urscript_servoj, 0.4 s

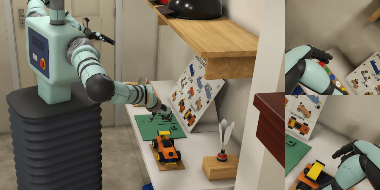R joints -53 79 21 135 50 -37 88, 281 -396 970, 13 39 -91, 91 -42 -5, 49, tips 13 -3 104, 13 81 106, 5 37 61. L joints -44 125 10 123 96 29 86, 428 297 1106, 35 -90 -25, -84 -42 34, 81, tips 13 10 103, 18 -89 104, 3 -89 105. Torso joints 332. Base. Camera -619 -1516 1747, 53 74 -42, 82 -57 3
servoj([-0.9302, 1.3867, 0.3749, 2.3477, 0.8754, -0.6528, 1.5411]) # right
rq_move(100) # right
set_thumb([0.013, -0.003, 0.104]) # right
set_index([0.013, 0.081, 0.106]) # right
set_middle([0.005, 0.037, 0.061]) # right
servoj([-0.7600, 2.1816, 0.1756, 2.1422, 1.6807, 0.5060, 1.4969]) # left
rq_move(0) # left
set_thumb([0.013, 0.010, 0.103]) # left
set_index([0.018, -0.089, 0.104]) # left
set_middle([0.003, -0.089, 0.105]) # left
set_torso([0.332])
set_base([0.000, 0.000, 0.0000])

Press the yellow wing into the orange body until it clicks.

servoj([-1.1437, 1.2221, 0.6422, 2.4224, 1.1361, -0.6784, 1.2496]) # right
rq_move(102) # right
set_index([0.013, 0.080, 0.106]) # right
set_middle([0.005, 0.036, 0.062]) # right
servoj([-0.7741, 2.1897, 0.1828, 2.1384, 1.6817, 0.5150, 1.4943]) # left
set_torso([0.333])
set_base([0.000, 0.000, 0.0002])
